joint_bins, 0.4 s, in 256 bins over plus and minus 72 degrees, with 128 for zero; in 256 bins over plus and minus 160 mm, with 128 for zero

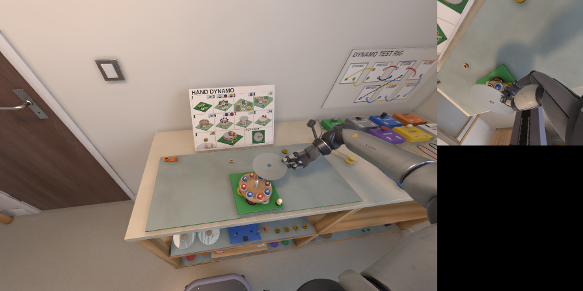R joints 139 70 25 78 154 85 -103, 449 -301 125, -5 99 -13, 0 -13 -99, 0, tips 13 33 104, 19 42 106, 5 44 105, -9 36 48. Torso joints 667. Base. Camera 132 -14 544, 72 -9 -69, -13 -99 0

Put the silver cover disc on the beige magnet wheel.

107 121 145 127 126 134 116 1 128 128 128 128 128 128 128 128 128 128 128 128 128 128 128 128
